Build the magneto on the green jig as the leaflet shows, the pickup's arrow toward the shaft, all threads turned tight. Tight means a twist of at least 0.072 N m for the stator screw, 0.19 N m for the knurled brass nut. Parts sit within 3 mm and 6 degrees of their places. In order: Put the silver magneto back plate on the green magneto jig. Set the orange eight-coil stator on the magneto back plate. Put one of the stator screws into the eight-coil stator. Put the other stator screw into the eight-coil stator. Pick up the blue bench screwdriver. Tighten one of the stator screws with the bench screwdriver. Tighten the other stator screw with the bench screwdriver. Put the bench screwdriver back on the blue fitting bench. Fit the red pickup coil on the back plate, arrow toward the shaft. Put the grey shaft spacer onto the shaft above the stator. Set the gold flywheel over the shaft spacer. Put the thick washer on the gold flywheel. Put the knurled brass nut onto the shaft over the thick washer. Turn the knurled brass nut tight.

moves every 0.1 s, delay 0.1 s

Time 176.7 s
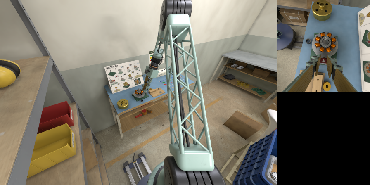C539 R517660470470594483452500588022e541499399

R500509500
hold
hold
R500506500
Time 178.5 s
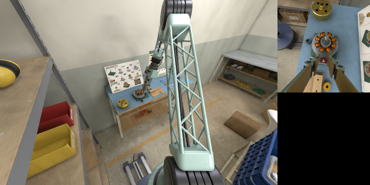C539 R517660469470594483452500588035e541499399

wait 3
R500494500
R500487499500501500509
R500478496501505501500
R498474491501512503500
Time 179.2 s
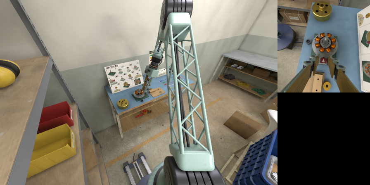C539 R517657469470594484453500588041e542495396

R497477484501522505500
R495485478502530507500
R495493475502532509500
R496496476502531508500
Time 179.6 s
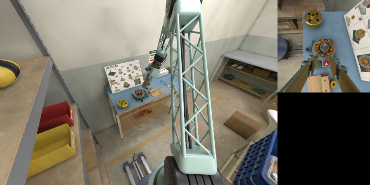C539 R515649462460592499486495599044e546481384

R497499480501528507500
R496499481501524506500
R497500483501522506500
R497500485501520505500
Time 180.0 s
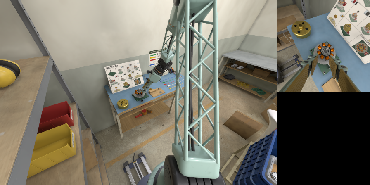C539 R513648453455587519526493596044e548473375

R497500487501518505500
R497500487500517504500
R498501487500517504500
R497500487501517504500
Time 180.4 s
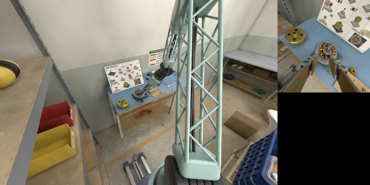C539 R512648448456584532551494586044e546470371

R498504488501517504500
R498509489501516504500
R498514489501515504500
R498519489501515504500
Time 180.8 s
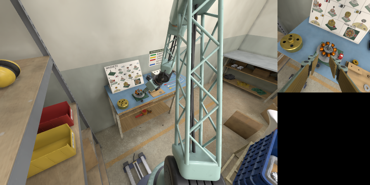C539 R511651443460580544570496571044e543470372

R497523488501516504500
R498524489500515503500
R499521491500513502500
R500515493500509501500
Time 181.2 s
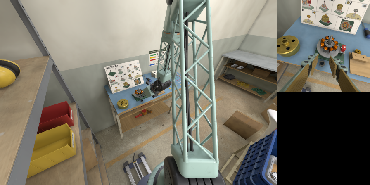C539 R510661437467578554585500552044e538478380

hold
R500502499500501500500
hold
hold
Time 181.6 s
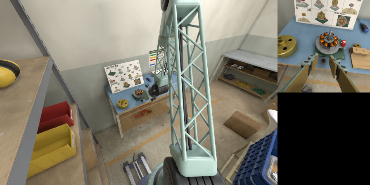C539 R510663437469577556587500549044e537480382

R499503501
R498508503
R497513505
R497515506
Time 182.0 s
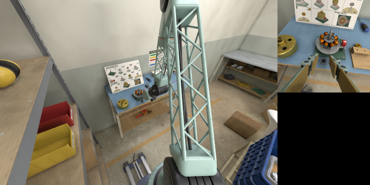C539 R510665437469577555587500549044e536482385

R498513505
R498509503
R499503501
hold
